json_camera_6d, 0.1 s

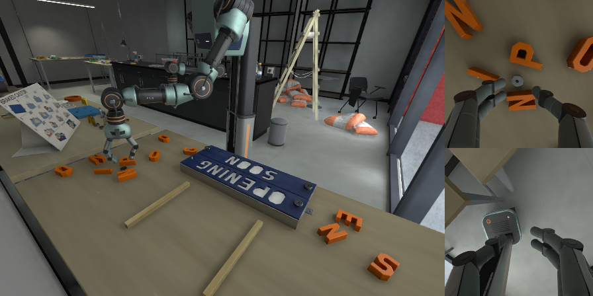R -316 -282 1324, -3 89 46, -26 -45 85, 38, tips 0 -28 145, 12 27 146, -12 27 146. L -399 37 801, -7 89 45, 92 -12 38, 42, tips 0 30 146, 12 -29 147, -12 -28 147. Base. Camera 479, 3 -89 -46
{"right": {"position": [-0.316, -0.282, 1.324], "rotation": [-0.966, 0.093, -0.242, -0.257, -0.453, 0.854], "gripper": 0.038, "thumb": [0.000, -0.028, 0.145], "index": [0.012, 0.027, 0.146], "middle": [-0.012, 0.027, 0.146]}, "left": {"position": [-0.399, 0.037, 0.801], "rotation": [-0.388, -0.436, 0.812, 0.919, -0.115, 0.377], "gripper": 0.042, "thumb": [0.000, 0.030, 0.146], "index": [0.012, -0.029, 0.147], "middle": [-0.012, -0.028, 0.147]}, "base": [0.000, 0.000, 0.000]}

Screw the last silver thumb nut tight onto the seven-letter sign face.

{"right": {"position": [-0.316, -0.282, 1.324], "rotation": [-0.966, 0.093, -0.242, -0.257, -0.453, 0.854], "gripper": 0.038, "thumb": [0.000, -0.028, 0.145], "index": [0.012, 0.027, 0.146], "middle": [-0.012, 0.028, 0.146]}, "left": {"position": [-0.399, 0.037, 0.801], "rotation": [-0.387, -0.436, 0.812, 0.919, -0.116, 0.376], "gripper": 0.040, "thumb": [0.000, 0.029, 0.146], "index": [0.012, -0.027, 0.147], "middle": [-0.012, -0.027, 0.147]}, "base": [0.000, 0.000, 0.000]}
